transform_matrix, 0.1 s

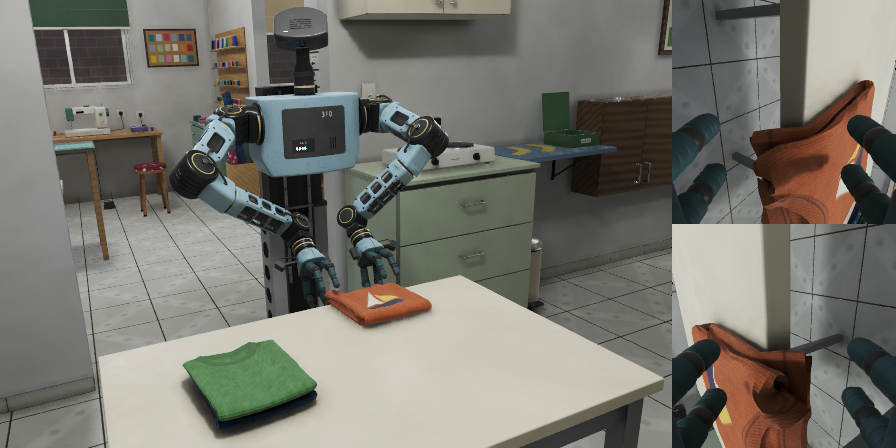R 466 -139 8, 82 0 -57, -57 0 -82, 80, tips 19 -48 131, 19 48 131, -19 48 131, -19 -48 131. L 465 29 5, 82 -1 -58, 58 0 82, 80, tips 18 48 131, 19 -48 131, -19 -48 131, -19 48 131. Base. Camera 1625 -630 548, -88 40 -27, 42 91 -4
right matrix: 0.001 -0.572 0.820 0.466 -1.000 0.002 0.003 -0.139 -0.004 -0.820 -0.572 0.008; gripper: 0.080; thumb: 0.019 -0.048 0.131; index: 0.019 0.048 0.131; middle: -0.019 0.048 0.131; ring: -0.019 -0.048 0.131
left matrix: 0.008 0.578 0.816 0.465 1.000 -0.002 -0.008 0.029 -0.003 0.816 -0.578 0.005; gripper: 0.080; thumb: 0.018 0.048 0.131; index: 0.019 -0.048 0.131; middle: -0.019 -0.048 0.131; ring: -0.019 0.048 0.131
base: 0.000 0.000 0.000

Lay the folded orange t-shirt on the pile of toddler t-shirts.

right matrix: 0.001 -0.572 0.820 0.469 -1.000 0.003 0.003 -0.139 -0.004 -0.820 -0.572 0.006
left matrix: 0.008 0.579 0.816 0.467 1.000 -0.002 -0.008 0.029 -0.003 0.816 -0.579 0.004; thumb: 0.019 0.048 0.131; index: 0.019 -0.049 0.131; ring: -0.019 0.049 0.131
